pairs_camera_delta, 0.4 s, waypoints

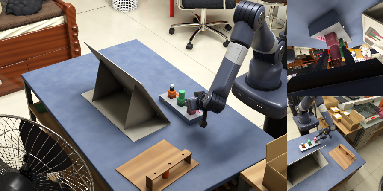R 203 30 1814, -25 3 97, -95 18 -25, 40. Base. Camera 1150, -1 -82 -57

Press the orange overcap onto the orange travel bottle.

position x=+5 y=+2 z=-24 rotation rx=+0.0 ry=-0.4 rz=-0.3 | base forward=+0 left=+0 turn_left=+0.0
